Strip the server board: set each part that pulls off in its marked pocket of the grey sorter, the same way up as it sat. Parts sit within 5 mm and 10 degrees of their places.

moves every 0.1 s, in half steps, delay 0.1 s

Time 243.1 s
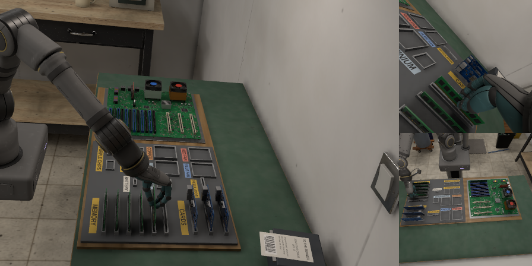C530 R495684482500600500599500512000t513534605i521546606m505546606e409597504

R498504499499500497500
R499508497498498493500
R499510497
R499510497
R500510500
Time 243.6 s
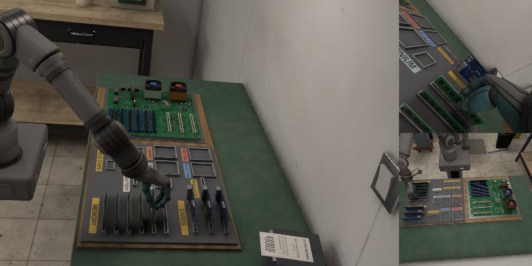C530 R495685481503600499599497513000t513534605i521546606m505546606e409597503

R500510500
R500508500
R500506500
hold
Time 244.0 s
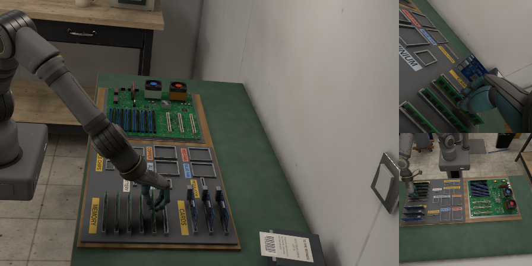C530 R495687481503600499599497513000t513534605i521546606m505546606e409597502

hold
hold
R502504501
R502508501
R502510501
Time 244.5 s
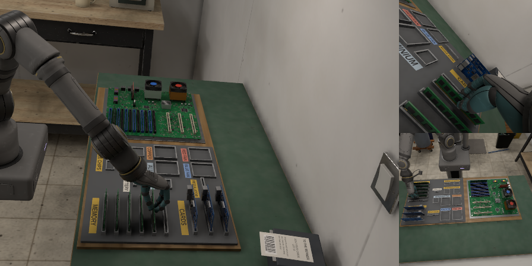C530 R495687481503600499599497513000t513534605i521546606m505546606e409597501

R500508500t501503499
Rt500501500i500499500m500499500
Rt500499500i500501500m500501500
Rt500499500i500502500m500502500
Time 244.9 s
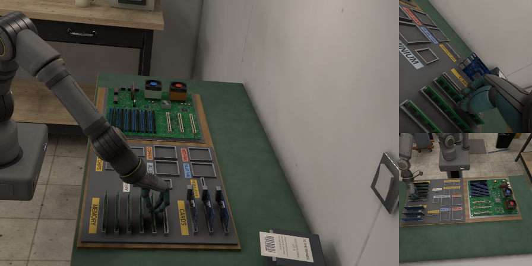C530 R495689481503600499599497513000t513533605i521546606m505546606e409598501

Rt500498500i500502500m500502500
Rt500497500i500503500m500503500
Rt500494500i500505500m500505500
Ri500503500
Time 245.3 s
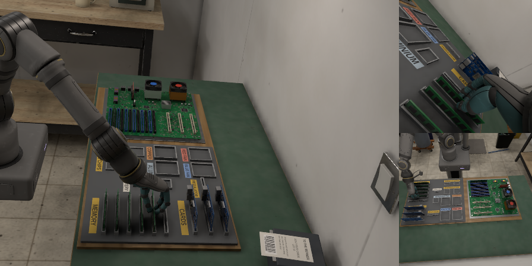C530 R495689481503600499599497513005t513531605i521549606m505549606e409598501

Rm500502500
Rt500499499m500500499
hold
Ri499500500
hold
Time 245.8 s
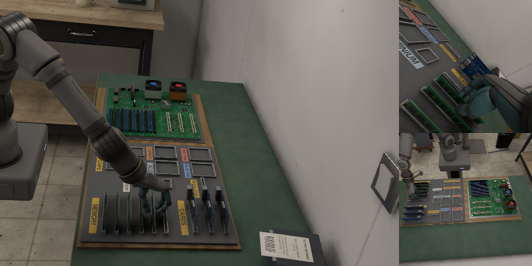C530 R495689481503600499599497513013t513527604i520552606m505552605e409598501

hold
R499480502
R498462506
R498462506e491484529
Re501490530
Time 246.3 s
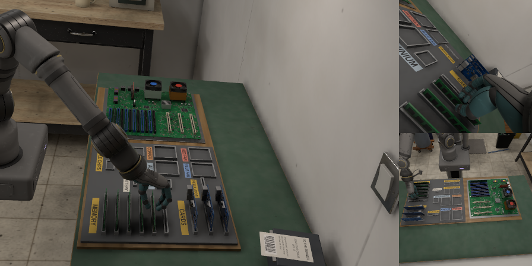C530 R495686482503600499599497513013t513527604i520552606m505552605e408597502

hold
R500496506e508496528
R489490536t500501500
R475484572
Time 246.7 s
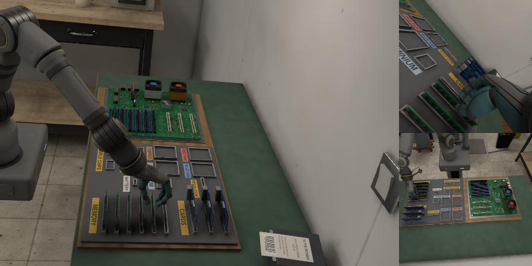C530 R495684483503600499599497513013t513527604i520552606m505552605e409596506

R462486607
R456490627499500502500
R453494636
R452496638
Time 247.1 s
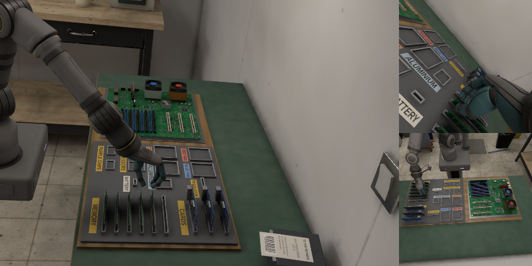C530 R489682500503600499599497513012t513528604i520552606m505552605e403592515

R451496640501500503500
R453498640
R453498640501500503500
R453496640
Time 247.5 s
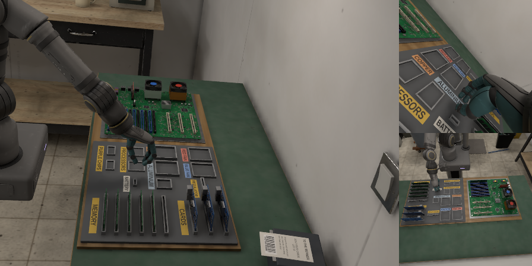C530 R481681523502600499599498513012t513528604i520552606m505552605e393589523

R451494640
R451494640
R451496640501502503500
R450498639
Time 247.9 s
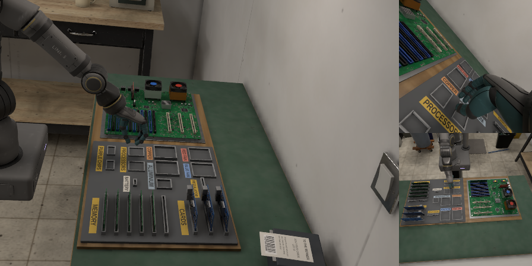C530 R474680546502600499599498513012t513528604i520552606m505552605e385588530

R448498639
R446498638
R444498637503500503500
R441500632
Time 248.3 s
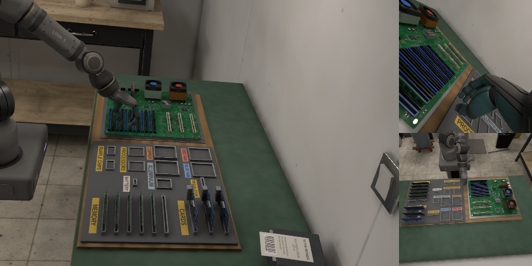C530 R465680569501600499599499512012t513528604i520552606m505552605e379589539

R445500619
R451502602
R464508575
R475512551
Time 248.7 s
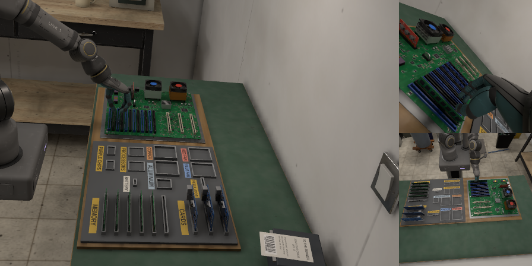C530 R457680588500600499599500512012t513528604i520552606m505552605e373593547

R487510527
R496506511
hold
hold
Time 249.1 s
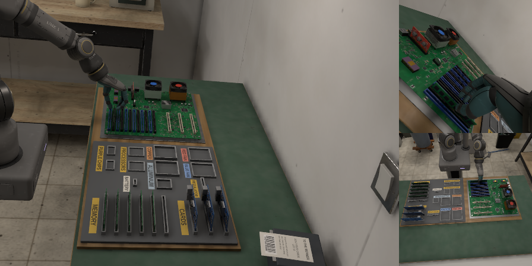C530 R454681594500600500599500512012t513528604i520552606m505552605e371594551

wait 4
R503498497
hold
hold
hold
R501516496
R501532496
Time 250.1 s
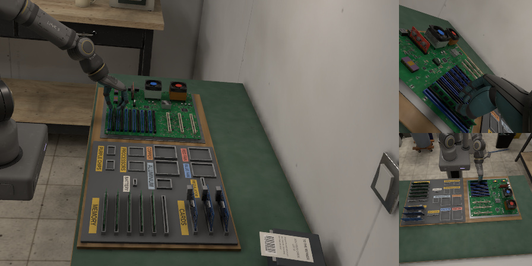C530 R454681593500600500599500512012t513528604i520552606m505552605e372594551

R501538498
R501532498
R503520499
hold
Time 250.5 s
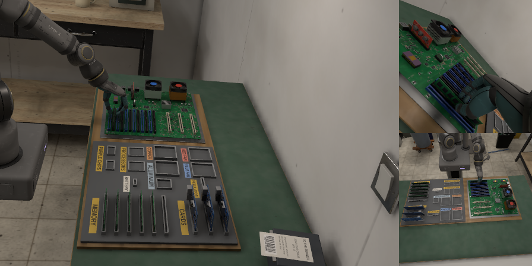C530 R454686593500600500599500512012t513528604i520552606m505552605e372596554

hold
R501500498t500502500i500496499m500498500
Rt500504500i500494499m500495500
Ri500494500
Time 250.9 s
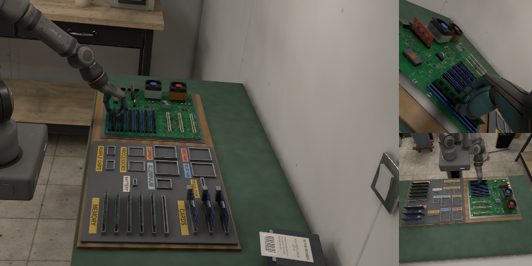C530 R454688593500600500599500512011t513528604i520551606m505551605e373596555

Rt500504500m500495500
Rt500504500i500496500m500495500
Ri500500499m500495500
Rt500500499i500498500m500499500
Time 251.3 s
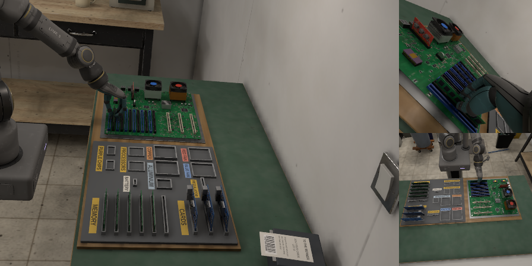C530 R454688593500600500599500512002t513532604i520546606m506546606e373596555

Rt501507497i499495498m499496497
Rt502515494i498491497m499493495
Rt502519492i497489495m499491494
hold
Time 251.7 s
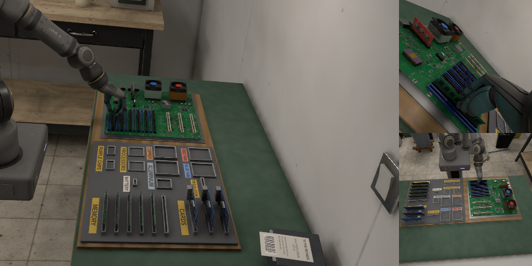C530 R454688593500600500599500512000t513534604i520545605m505545605e373596555

hold
R501498498
R501494498
R501490498
R501484498
R501478498
R501472498
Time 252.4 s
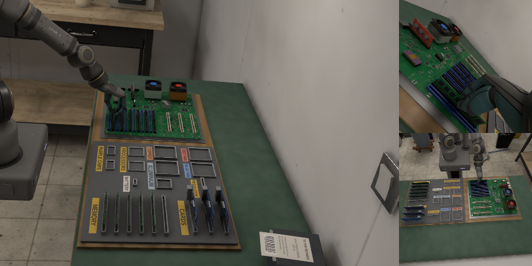C530 R454686593500600500599500512000t513534604i519545605m505545604e373596555

R503472499
R503478499
hold
hold
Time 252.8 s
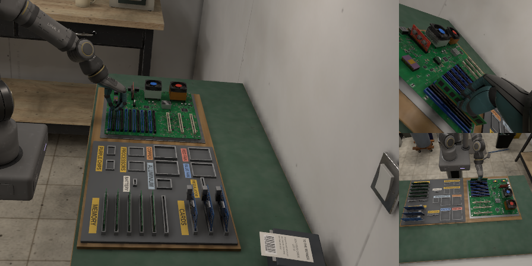C530 R454682593500600500599500512000t513534604i519545605m505545604e372595552

hold
hold
R509498478t501513495i499492497m499494497
R520498456t501510497i500494498m500495499
R534496427t501507497i500495498m500496499
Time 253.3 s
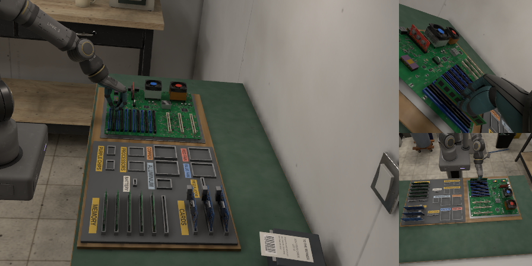C530 R455682592500600500599500512000t513534604i520545605m505545605e372594551

R545494403t500506498i499496499m500497499
R553494385t500505498i499497499
R558494371t500505499
R559496366t500504499
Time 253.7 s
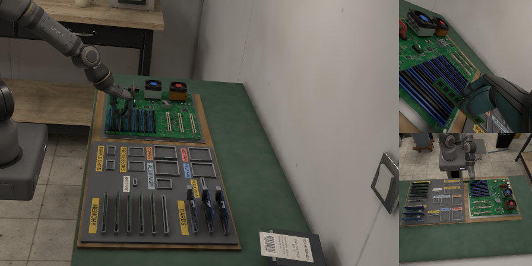C530 R462681576500600500599500512000t513533604i520545606m505545605e376591544

R560496364i499498499m500498499
R562496364t501504499
R561496362
R561496360
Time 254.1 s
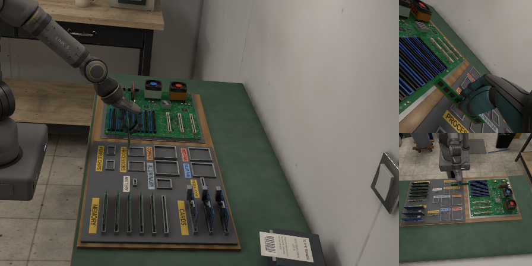C530 R472680555500600501599500513000t513532604i520545605m505545605e383588534

R561494360t500503499
R561494360
R561494360
R561494360
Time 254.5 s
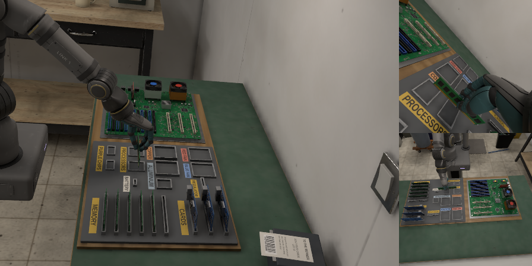C530 R481680532499600501599501512000t513532604i520545605m505545605e390588526

R561496360
R561496362
R560498364
R562500364e558528435
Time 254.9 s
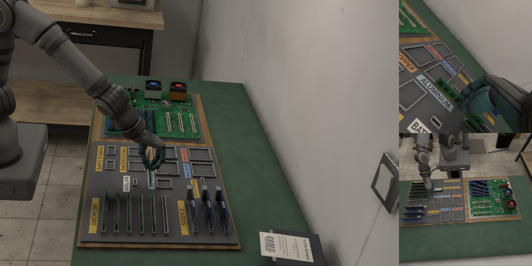C530 R491679510499600500599500512000t513532604i520545605m505545605e400590519

R561502368
R553508380
R543516403
R529526436
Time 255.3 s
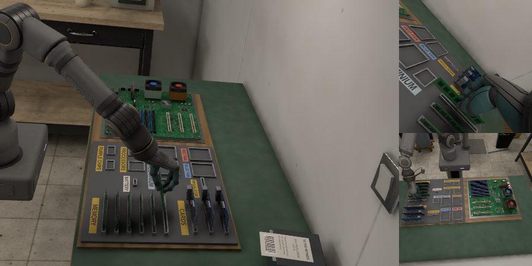C530 R500679489499600501599501512000t513532604i520545605m506545605e409595509

R515530465
R507524485
hold
hold
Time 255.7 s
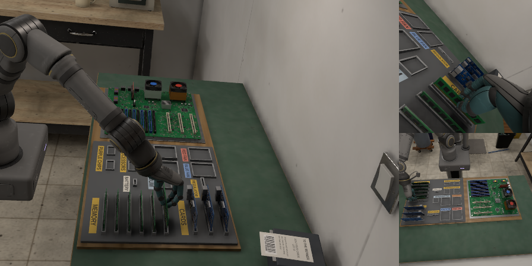C530 R503684482500600500599500512000t513532604i520545605m505545605e414599503

hold
hold
Ri500499500
hold
R499500502
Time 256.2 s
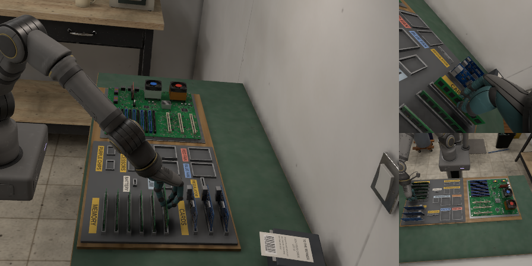C530 R503684482500600500599500512000t513532604i520545606m505545605e414600503

hold
R499500502
hold
hold
R500506500503500497500
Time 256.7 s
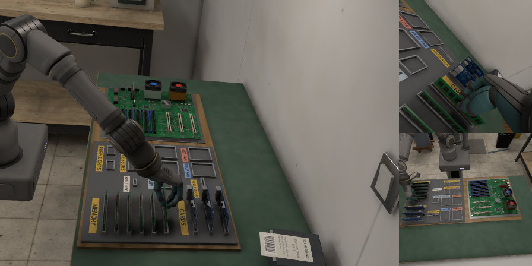C530 R502684482500600500599500512000t513532604i520545606m505545605e414599503

R500510500504500493500
R500512500
R500512500
R502510501501500498500
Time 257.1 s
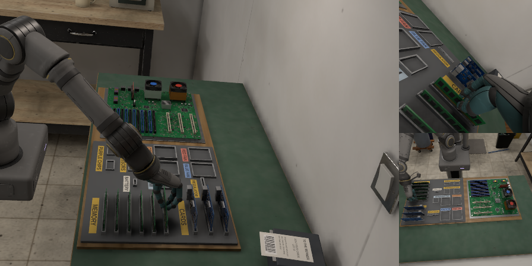C530 R502686482503600502599497512000t513532604i520545606m505545605e413600501

R500508500
R500506500
R500506500
hold
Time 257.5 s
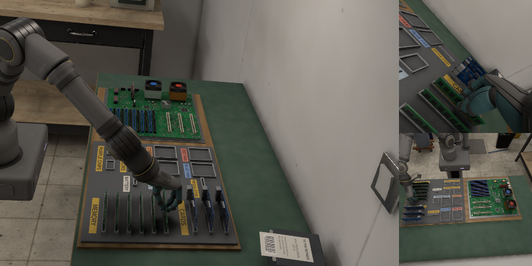C530 R503687482503600502599496512000t513532604i520545606m505545605e413600500

hold
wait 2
R500502500
R500506500
R500508500
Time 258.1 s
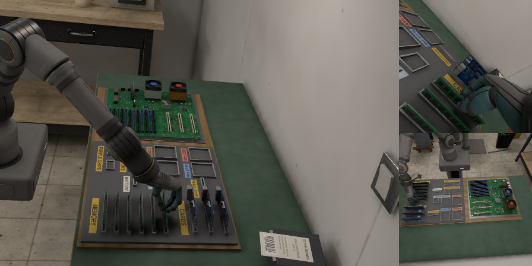C530 R503688482503600502599496512000t513532604i520545606m505545605e414601500

R502508501t501503499m500499499
Rt500501500i500499500
Rt500499500i500501500m500501500
R500500500t500498500i500501500m500501500
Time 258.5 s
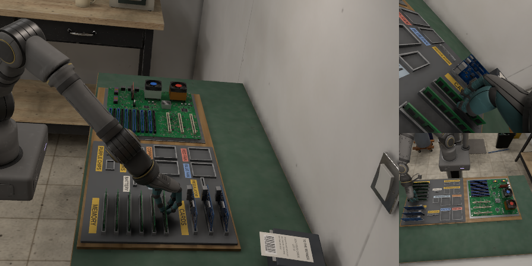C530 R503689482503600502599496512001t513532604i520546606m506546605e414601500

Rt500498500i500503500m500502500
Rt500497500i500503500m500503500
Rt500496500i500506500m500505500
Rt500497500
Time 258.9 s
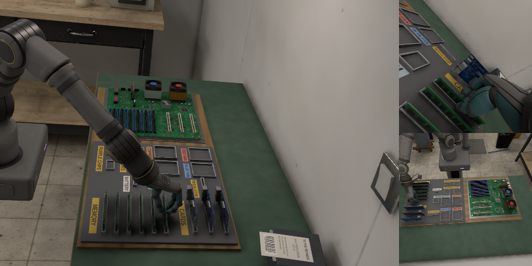C530 R503689482503600502599496512006t513530604i520548606m506547605e414601500

Ri500503499
hold
hold
hold
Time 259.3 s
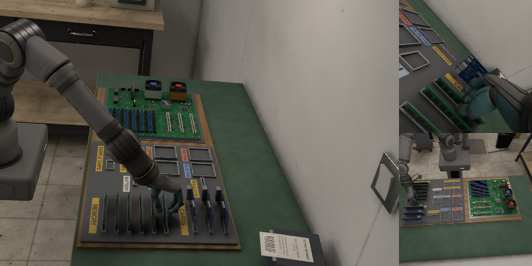C530 R503689482503600502599496512012t513527604i520552605m506551605e414601500

R499480504
R498462512t500497500i500503500m500503500
R491454543
R480462576
R472476609
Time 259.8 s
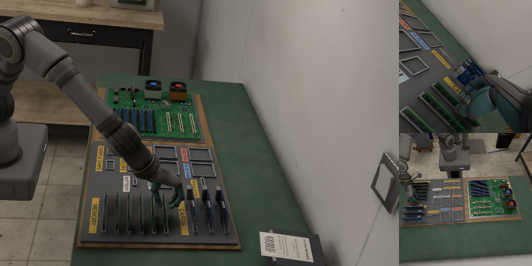C530 R502685485503600502599496512016t512525604i520554605m506553605e412599502

R466486628499500502500
R465492638
R462494639
R464496640
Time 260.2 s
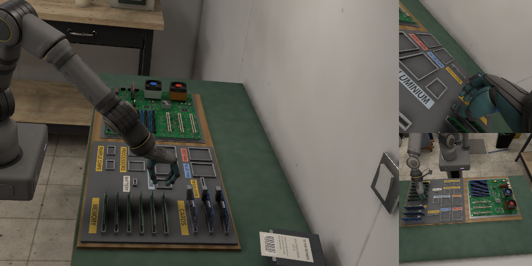C530 R497681504503600502599497512018t512524604i520555605m506554605e406593512

R462496639
R464496640499500502500
R464496640
R464494640
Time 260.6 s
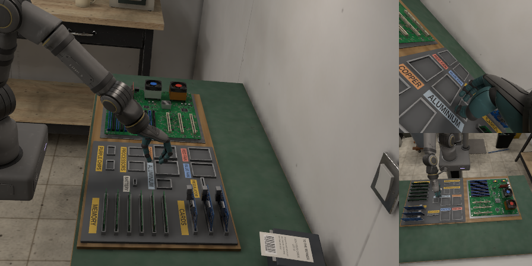C530 R492681527503600501599497512018t512524604i520555605m506554605e400590522

R464494640
R463494642
R463496642
R465496642
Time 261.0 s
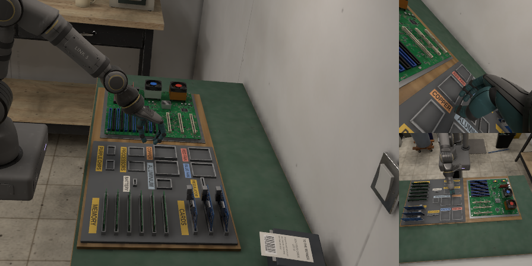C530 R486680550502600501599498512018t512524604i520555605m506554605e397589528

R465496642499500502500
R463494642
R463494642
R464494640
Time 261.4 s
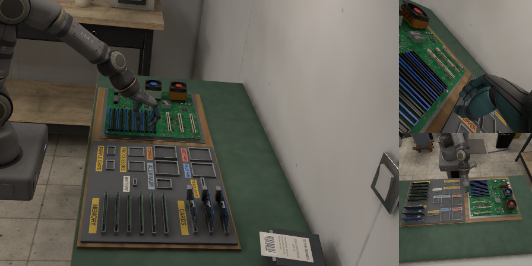C530 R480679573501600500599499512018t512524604i520555605m506554605e398590533

R464496640
R464496640
R462496639
R462496639
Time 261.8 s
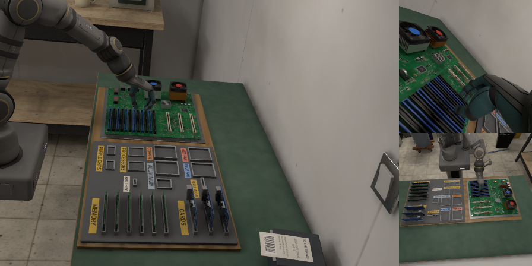C530 R475679596501600500599499512018t512524604i520555605m506554605e402592541

R462494639501500503500
R462494639
R463496635
R468498622500500500500
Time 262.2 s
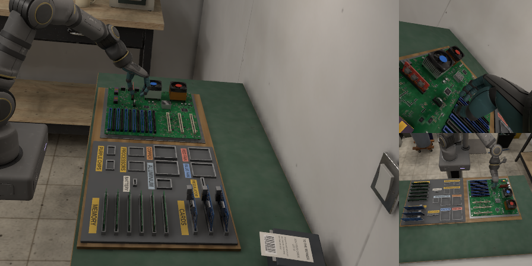C530 R469678620500600500599500512018t512524604i520555605m506554605e406598553

R474500603
R480506576
R486510550
R493510527
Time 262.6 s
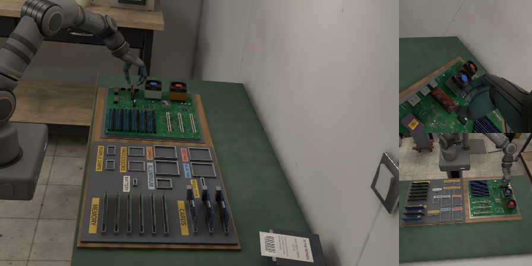C530 R464678638500600499599500512018t512524604i520555605m506554605e408606564

hold
hold
hold
hold
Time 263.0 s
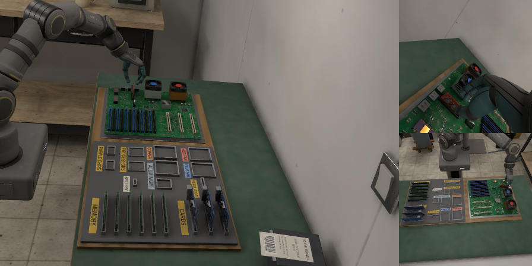C530 R463679642500600500599500512018t512524604i520555605m506554605e408609567

R501498498
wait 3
R501516496
R499534496t500502500i500498500m500498500
R499542496t500504499i500499500m500498499
R499534497t501509498i499497500m500496499
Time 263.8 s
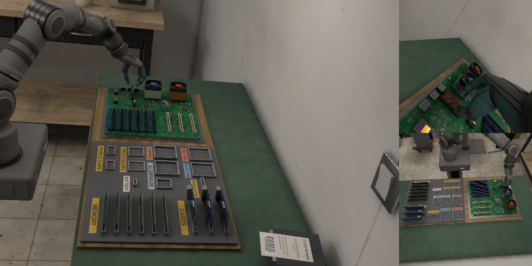C530 R463681642500600500599500512018t512524604i520555605m506554605e408609567

R501520498t500501500i500501500m500499500
Rt501504499i500498499m500498499
Rt500496501i501500500m500501500
Rt500499501i500499501m500498501
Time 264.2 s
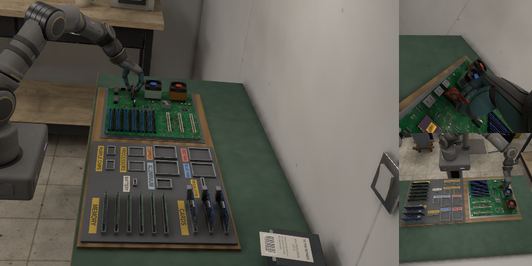C530 R463686642500600500599500512011t513529604i520553605m506551605e409610568

Rt500501501i500498501m500497501
Rt500503500i500496500
Rt500504500i500494500m500495500
Rt500504500i500495500m500499500
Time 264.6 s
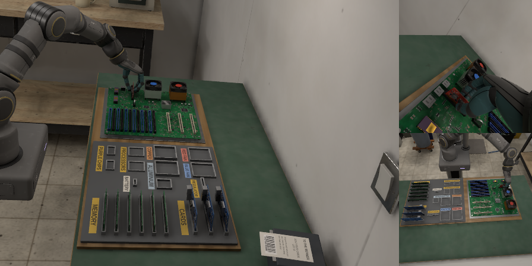C530 R463686642500600500599500512008t513530604i520550605m506549606e409611568

Rt500499500i500495500
Rt500507497i499497498m499495497
Rt501515494i498493497m499491496
Rt502522490i497491495m499489494
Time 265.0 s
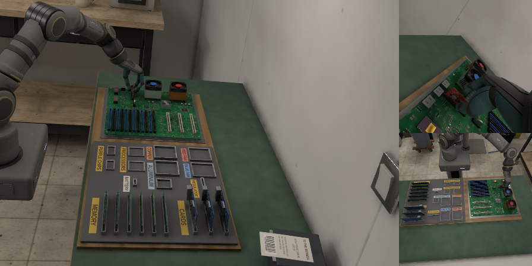C530 R463686642500600500599500512005t513530604i520548606m505548605e409611568

R501496498t502520491i498490496
R501490498
R501484498t502519492m499490495
R501478498
R501470498
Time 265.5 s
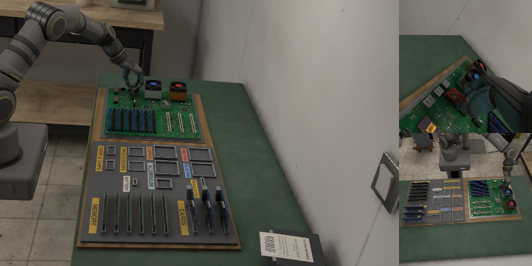C530 R463685642500600500599500512004t513532604i520547605m506548605e409610568

R501470498
R501478498
hold
hold
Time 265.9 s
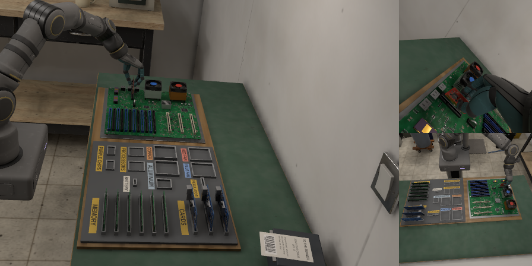C530 R463681642500600500599500512004t513532604i520547605m505548605e408609567

hold
R509484486t502518493i498491497m499491496
R516468469t502515494i498493497m499492496
R528448446t502513495m500493497
R538440426t501511496i499494497
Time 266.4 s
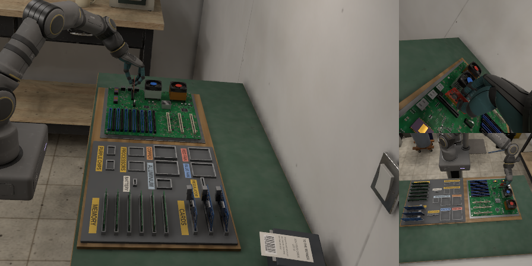C530 R464679640500600500599500512004t513532604i520548605m505548605e408608565

R550452402t501510497i499494498m500494498
R560472385i499495498
R565492374t501510497m499495498
R568502371t501510497
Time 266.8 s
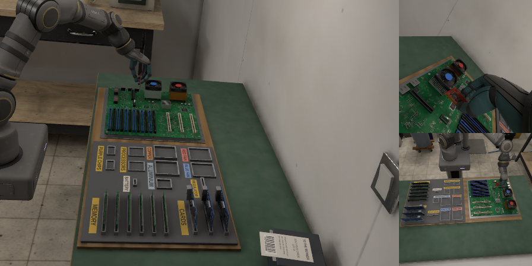C530 R471671626500600500599500512005t513531604i520548605m506548606e407600555

R568508371t501509497i499496499
R566510370
R566512370
R567512368
